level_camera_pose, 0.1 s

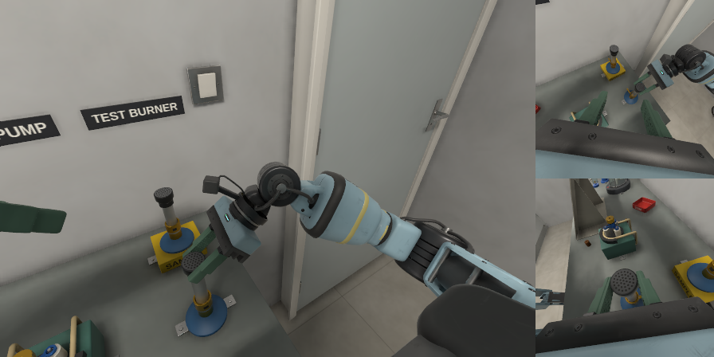R -131 367 275, -71 61 -35, -44 0 90, 40. L -233 154 169, 14 74 65, 98 0 -21, 59. Base. Camera 537, 0 55 83, 100 0 0
R467592319429561465456500590040 L442538292514574565598500479059 B500500500

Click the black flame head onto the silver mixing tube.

R467594319428561465456500590001
